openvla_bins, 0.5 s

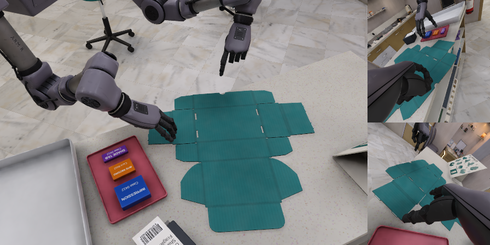R -100 29 812, 2 67 74, 98 -16 12, 88, tips 56 16 123, 27 119 118, 5 119 124, -17 113 120, -40 103 103. L 161 -217 1001, 0 55 84, 31 -80 52, 0, tips 33 -78 95, 26 -110 121, 5 -40 64, -11 -37 59, -27 -36 55. Base. Camera 1487, -6 -65 -75

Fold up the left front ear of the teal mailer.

128 128 128 128 128 128 77 117 169 104 129 133 123 128 138 121 127 141 120 126 138 119 128 128 128 128 128 128 0 128 128 128 128 128 128 128 128 128 128 128 128 128 128 128 128 128 128
